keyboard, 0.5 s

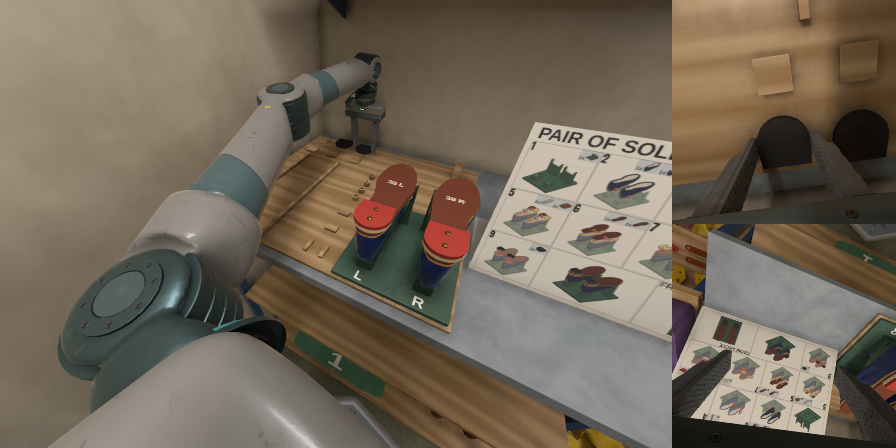R 405 155 30, 14 84 53, -97 0 26, 128. L 108 381 825, 8 99 14, -87 0 49, 64. Base. Camera 413, 0 69 72, 100 0 0

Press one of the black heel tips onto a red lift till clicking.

L> a2 r52 s43 x10
